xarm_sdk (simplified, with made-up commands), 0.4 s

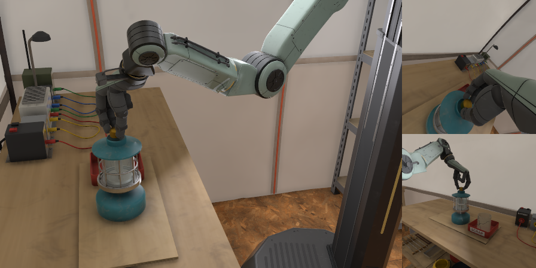R 650 300 243, 0 0 -100, 66 -75 0, 21, tips 20 36 149, 31 75 150, 8 76 150, -14 52 68. Base. Camera 406 1183 698, 4 -89 -46, -100 -6 2
arm.set_servo_cartesian([650.0, 300.4, 243.2, -179.9, -0.2, 41.5])
arm.set_gripper_position(152)
arm.move_thumb(19.6, 36.0, 149.0)
arm.move_index(31.0, 75.0, 150.0)
arm.move_middle(8.2, 76.3, 149.8)
arm.move_ring(-13.5, 51.5, 67.5)
base.move(0.0, 0.0, 0.0)

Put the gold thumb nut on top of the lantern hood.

arm.set_servo_cartesian([649.6, 298.9, 242.4, -180.0, -0.1, 70.6])
arm.set_gripper_position(191)
arm.move_thumb(19.3, 32.6, 149.0)
arm.move_index(30.8, 78.2, 150.1)
arm.move_middle(8.2, 80.0, 149.6)
arm.move_ring(-13.5, 51.6, 67.5)
base.move(-0.2, 0.0, 0.0)
